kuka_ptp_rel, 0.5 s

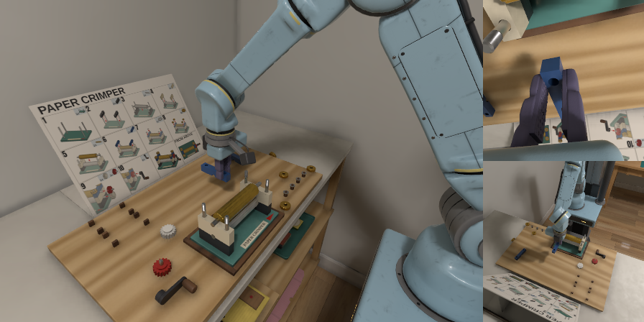R joints -16 31 -8 105 -8 52 -9, 549 84 922, 1 0 -100, -1 100 0, 15. Torso joints 478. Camera 207 479 1277, 50 -69 -52, -81 -59 2

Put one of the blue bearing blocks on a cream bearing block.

PTP_REL {A1 -12.32, A2 -7.82, A3 0.30, A4 7.24, A5 -1.80, A6 0.56, A7 13.14}
GRIP(0.5)
